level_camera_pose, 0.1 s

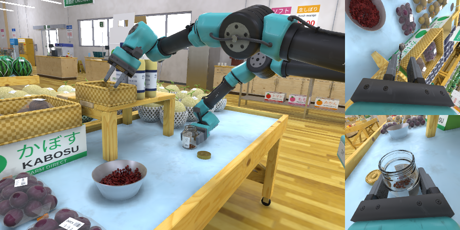R 96 360 996, -56 19 -80, -82 0 57, 69. L -194 93 774, -45 78 -44, -83 -55 -12, 26. Camera 403, 1 25 97, 100 -4 0
R524590499444519420418500557069 L451523444455578456417445488026

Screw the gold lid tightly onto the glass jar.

R524590499444519420418500557059 L456520445456579457417446486026
